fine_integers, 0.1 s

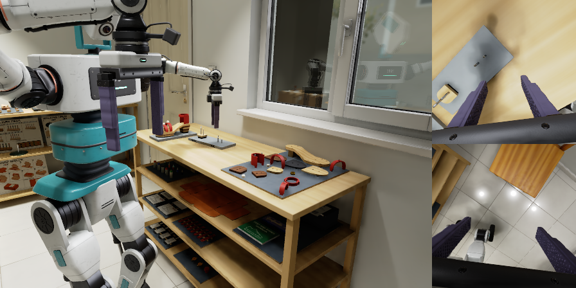R 459 -277 319, 0 0 -100, 0 -100 0, 128. L 205 656 139, 0 0 -100, 58 -81 0, 66. Base. Camera 849 -738 472, -40 87 -28, 91 42 1
45903,-27664,31922,31413,-2,2,12800,20464,65553,13856,-29891,-9562,27,6588,0,0,0

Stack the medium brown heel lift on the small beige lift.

45911,-27693,31883,31419,-6,-1,12800,25209,61657,13857,-30726,-6385,22,6588,2,4,0
